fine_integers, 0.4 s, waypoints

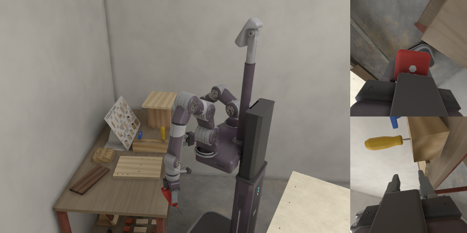R 422 -75 849, 48 88 0, 1 -1 -100, 46. L 88 470 930, 1 1 -100, 77 -64 0, 46. Base. Camera -517 1320 1908, 51 -73 -45, -82 -57 0
42200,-7532,84885,-15419,3779,-4009,4638,8805,47020,92966,-28381,-13364,-121,4577,0,0,0

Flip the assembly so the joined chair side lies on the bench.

47461,-13909,85944,-17153,2158,-7710,4638,8801,47004,93023,-28379,-13364,-142,3580,6,-13,0
